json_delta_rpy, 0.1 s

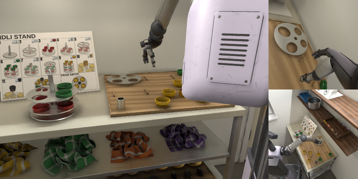R 339 -586 115, -11 -9 -99, 65 -76 0, 68, tips 13 -1 105, 20 80 105, 5 80 105, -8 34 55. Base. Camera 91 471 384, 28 -89 -35, -95 -30 0

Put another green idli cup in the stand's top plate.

{"arm": {"position": {"x": -17.1, "y": -23.7, "z": -3.6}, "rotation": {"roll": -0.2, "pitch": 0.0, "yaw": -2.5}}}
